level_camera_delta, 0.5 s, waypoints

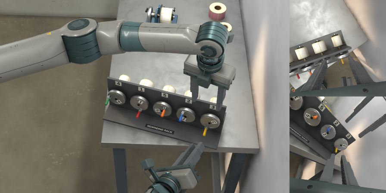R 149 1086 691, 50 27 82, 75 -62 -25, 18. L 180 999 796, 7 100 7, 88 -3 -48, 64. Camera 2028, 0 78 63, 100 0 0

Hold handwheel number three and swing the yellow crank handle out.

R479475480500500500532 L418484540502592485481
